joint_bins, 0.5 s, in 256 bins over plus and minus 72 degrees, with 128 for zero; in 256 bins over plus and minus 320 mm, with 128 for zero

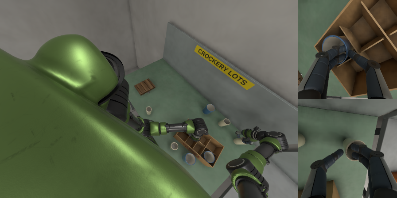R joints 19 35 49 28 -86 68, 669 -389 86, 13 -22 -97, -5 -97 22, 19, tips 0 -18 146, 12 17 147, -12 18 147. L joints -43 5 95 19 -92 87, 426 -77 98, 37 15 -92, -63 -69 -36, 0, tips 0 9 144, 12 -9 146, -12 -9 146. Torso joints 793. Base. Camera 80 45 920, 33 34 -88, 72 -70 0

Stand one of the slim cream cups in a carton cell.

128 128 128 128 128 128 38 128 128 128 128 128 128 128 128 128 128 128 128 128 128 128 0 128 128 128 128 128 128 128 128 128 128 128 128 128
